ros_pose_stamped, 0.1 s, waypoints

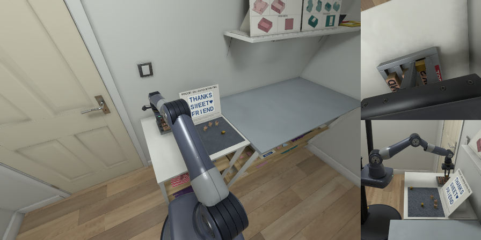R 689 201 49, 7 2 -100, 97 23 7, 21. Base. Camera 22 141 702, 70 -11 -70, -16 -99 0
pose: {position: {x: 0.6885, y: 0.2007, z: 0.0487}, orientation: {x: 0.618, y: 0.785, z: 0.028, w: 0.022}}
gripper: {position: 0.0206}
base: {forward: 0.0000, left: 0.0000, turn_left: 0.000}

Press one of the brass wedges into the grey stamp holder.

pose: {position: {x: 0.6907, y: 0.2012, z: 0.0412}, orientation: {x: 0.619, y: 0.785, z: 0.006, w: 0.004}}
gripper: {position: 0.0000}
base: {forward: 0.0001, left: 0.0000, turn_left: 0.000}
